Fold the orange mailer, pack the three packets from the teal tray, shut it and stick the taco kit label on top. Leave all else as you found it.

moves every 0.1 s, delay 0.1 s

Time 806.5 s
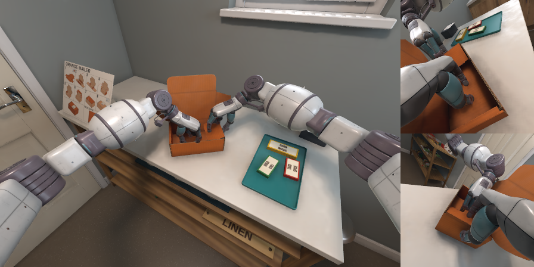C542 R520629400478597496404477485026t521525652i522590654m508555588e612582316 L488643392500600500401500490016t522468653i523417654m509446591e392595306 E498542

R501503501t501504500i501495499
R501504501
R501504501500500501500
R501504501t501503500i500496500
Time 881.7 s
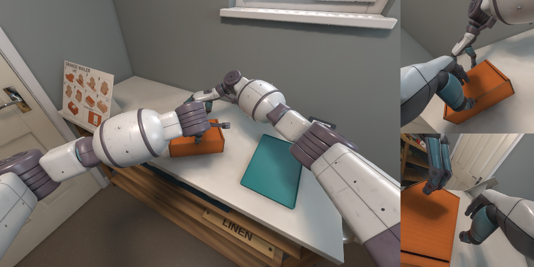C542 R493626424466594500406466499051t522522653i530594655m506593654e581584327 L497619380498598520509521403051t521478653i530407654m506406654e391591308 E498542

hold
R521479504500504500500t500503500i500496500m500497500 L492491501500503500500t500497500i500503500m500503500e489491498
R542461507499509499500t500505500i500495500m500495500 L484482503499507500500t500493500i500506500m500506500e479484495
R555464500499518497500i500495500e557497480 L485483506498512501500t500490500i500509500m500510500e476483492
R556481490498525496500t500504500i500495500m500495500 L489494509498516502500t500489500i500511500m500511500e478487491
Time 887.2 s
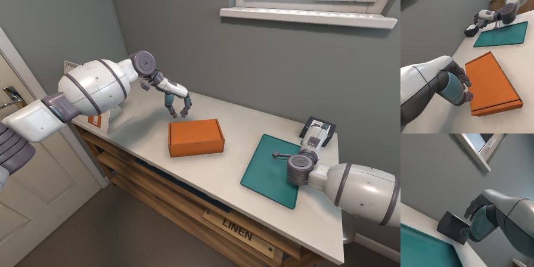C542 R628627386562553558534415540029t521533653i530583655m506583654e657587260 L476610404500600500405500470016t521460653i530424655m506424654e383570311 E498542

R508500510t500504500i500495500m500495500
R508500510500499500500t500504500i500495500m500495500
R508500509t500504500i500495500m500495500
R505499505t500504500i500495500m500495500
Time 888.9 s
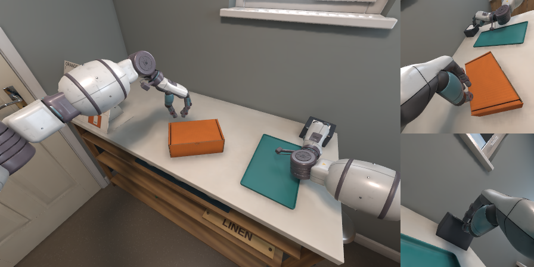C542 R633627392561552559534415540000t522547652i529568655m506568654e657587261 L476610404500600500405500470016t521460653i530424655m506424654e384570311 E498542

R501497501
R501495501
R502492502
R503490503
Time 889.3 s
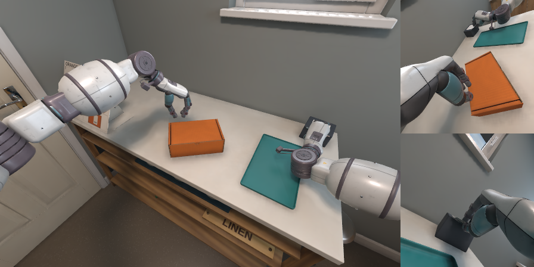C542 R633625392561552559534415540000t522548652i530567655m506567654e657586261 L476610404500600500405500470016t521460653i530424655m506424654e384570311 E498542

R504486505
R505482506t500505499
R505479506e504488501
R506478507
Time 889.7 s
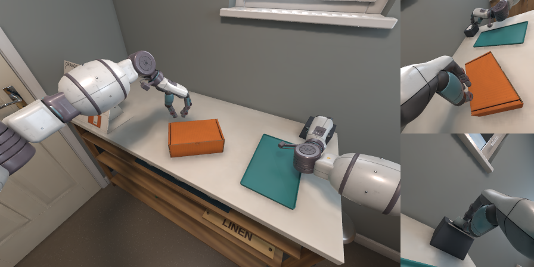C542 R635619393562553559534415540000t522549652i530566654m506567654e658584260 L476610404500600500405500470016t521460653i530424655m506424654e383570311 E498542

R506478508
R506478507
R507476507
R503475507
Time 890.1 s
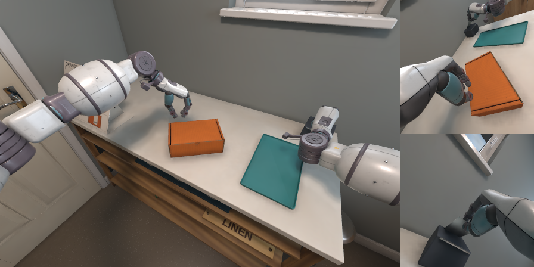C542 R637610397561553559534415540000t522549652i530566654m506567654e659580261 L476611404500600500405500470016t521460653i530424655m506424654e383570311 E498542

R481481503500498501500
R456489499500496500500e493505513
R438496497500492500500e490509516
R431498497499489500500e489512515
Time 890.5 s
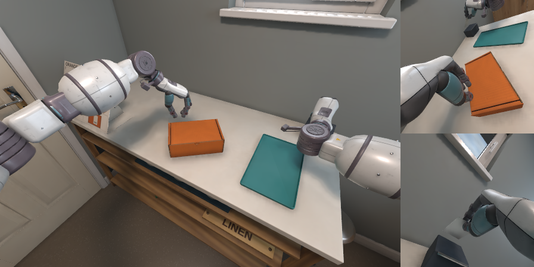C542 R629602398559553560533415542000t522549652i530566654m506567654e658579264 L476610404500600500405500470016t521460653i530424655m506424654e383570311 E498542

R429501496499487500500e488514515
R429501496499486500500e486514516
R429501496499486501500e484515517
R428500496499486501500e482515519
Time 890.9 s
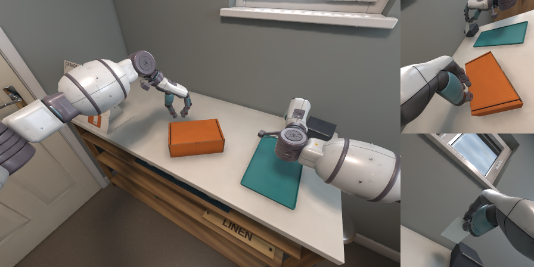C542 R598602397548554569525416548000t522549652i530566654m506567654e653585271 L476610404500600500405500470016t521460653i530424655m506424654e383570311 E498542

R428502496499486500500e480516521
R429500497499486500500e478516522
R429501497499486501500e476516523
R429500497499486501500e473515524
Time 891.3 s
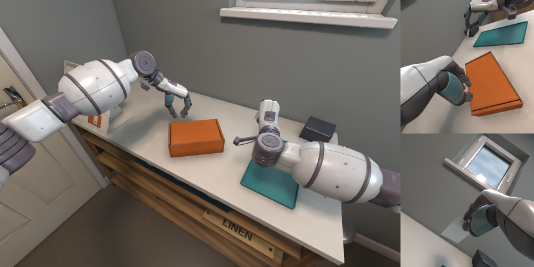C542 R566602395532555577515417554000t522549652i530566654m506567654e644592280 L476610404500600500405500470016t521460653i530424655m506424654e383570311 E498542

R429500497499486501500e471514524
R429500497499486501500e470513524
R429501497499486501500e468512524
R429501497499486500500e467511525
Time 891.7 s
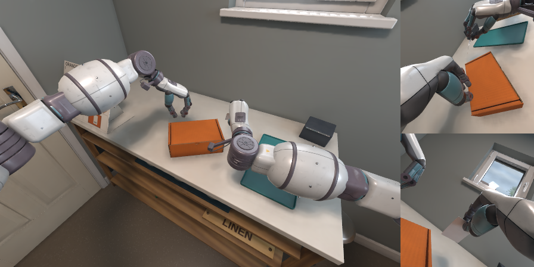C542 R534602394516557581504418557000t522549652i530566654m506567654e631598291 L476610404500600500405500470016t521460653i530424655m506424654e383570311 E498542

R429500497499486500500e465509524
R434502497498487501500e466508521
R460499498499492501500e480503513
R487500499
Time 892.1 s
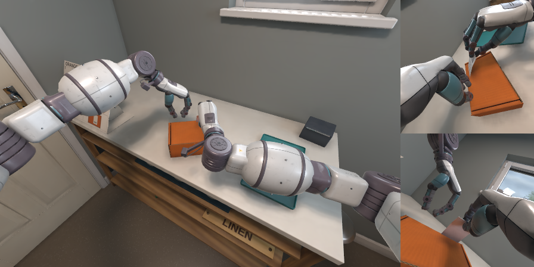C542 R502602393500558581493419558000t522549652i530566654m506567654e616603301 L476610404500600500405500470016t521460653i530424655m506424654e384570311 E498542

R501501500
hold
hold
hold
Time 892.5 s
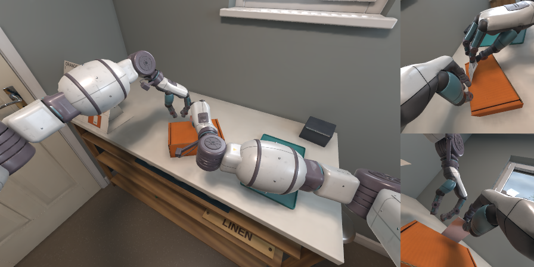C542 R499602393498559581492419558000t522549652i530566654m506567654e614603303 L476610404500600500405500470016t521460653i530424655m506424654e383570311 E498542

R500504500 L500500500
R501509499 L502500500
R501511498 L505501501
R501511498 L506501501
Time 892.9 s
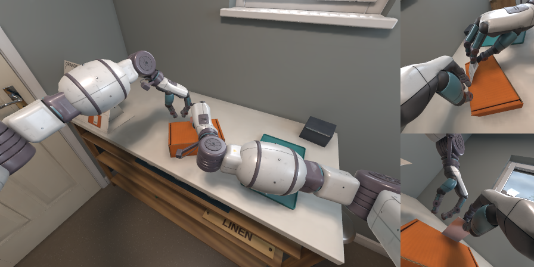C542 R499604392498559581492419558000t522549652i530566654m506567654e614604302 L477610404500600500405500470016t521460653i530424655m506424654e384570311 E498542

R500511496 L508501501
R500512494e503503496 L511501502
R501512492 L520502503
R502511492 L529504504
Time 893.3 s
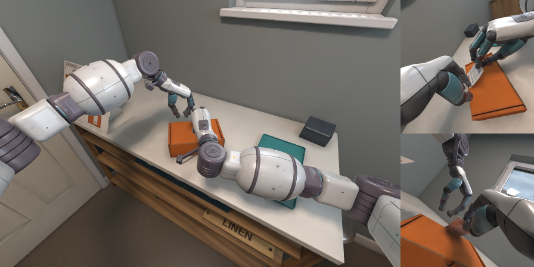C542 R499609390497559581492419558000t522549652i530566654m506567654e615606300 L480611405500600500405500470016t521460653i530424655m506424654e386570313 E498542

R502512492 L534506504e520499511
R502510494 L532507503501499500500
R501509495 L523509500
R499508495 L512516495500500500500
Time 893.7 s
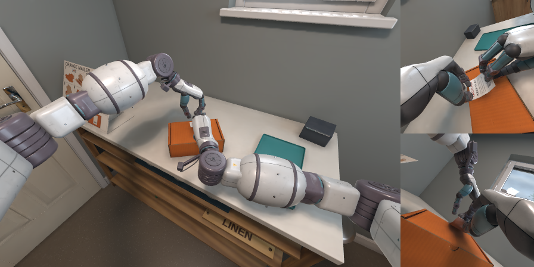C542 R500614387498559581492419558000t522549652i530566654m506567654e615608297 L493613407500600500405500469016t521460653i530424655m506424654e394570317 E498542

R499505497 L506519495
L505520497
L503518498
L502514499
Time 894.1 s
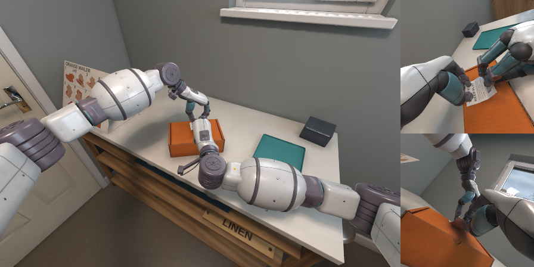C542 R500616386498559581492419558000t522549652i530566654m506567654e616610296 L498621405500600500405500469016t521460653i530424655m506424654e397574317 E498542

L500510499
L500512499
hold
hold
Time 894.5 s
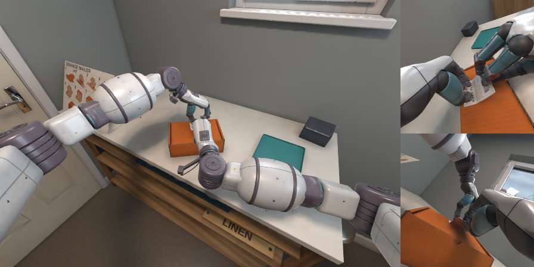C542 R500616386498559581492419558000t522549652i530566654m506566654e616610297 L498623405500600500405500469016t521460653i530424655m506424654e397576318 E498542

Rt500503499i500497499m500498499
Rt500499500i500499500m500499500
Ri500501500m500501500
Rt500499500i500501500
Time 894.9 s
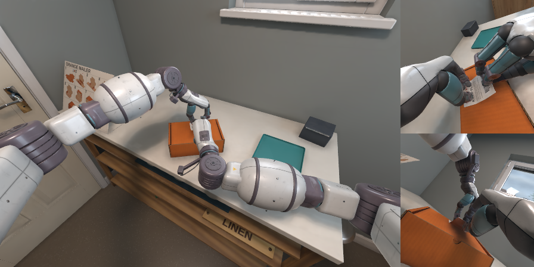C542 R500616386498559581492419558000t522548652i530566654m506566654e616610297 L498623405500600500405500469016t521461653i530424654m506424654e397576318 E498542

Rt500499500i500502500m500502500 Lt502499500
R500500502i500502500m500502500
Rt500494500i500505500m500506500
Rt500489500i500510500m500509500
